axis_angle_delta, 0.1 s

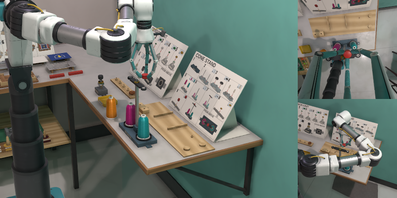R 485 -212 290, 1 0 -100, -55 -83 -1, 24, tips 0 -18 199, 16 10 199, -16 9 200. Base. Camera -213 -1968 1037, 34 84 -41, 93 -38 0

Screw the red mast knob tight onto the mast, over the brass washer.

position: -2.7 2.0 0.5; rotation: 0.01 0.12 0.99 6.2; gripper: 0.9; thumb: 0.0 0.5 -0.1; index: -0.6 -0.4 -0.2; middle: 0.7 -0.4 -0.2
base: 0.0 0.0 0.0
